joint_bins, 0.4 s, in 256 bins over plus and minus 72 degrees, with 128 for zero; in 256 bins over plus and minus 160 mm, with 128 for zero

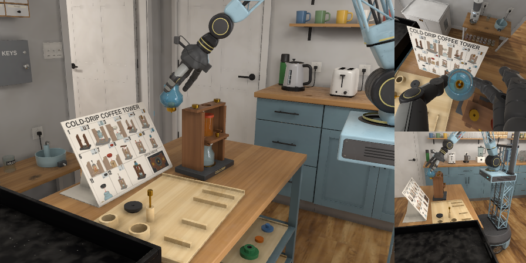R joints -11 16 1 116 -8 8 99, 770 150 1161, 63 12 -77, 19 -98 0, 48, tips 0 -37 175, 30 95 176, 0 35 178, -30 95 176. Torso joints 548. Camera 105 1268 1358, 43 -86 -28, -89 -45 1

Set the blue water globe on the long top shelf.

144 124 132 127 136 132 120 56 128 128 128 128 128 128 128 128 128 128 128 128 128
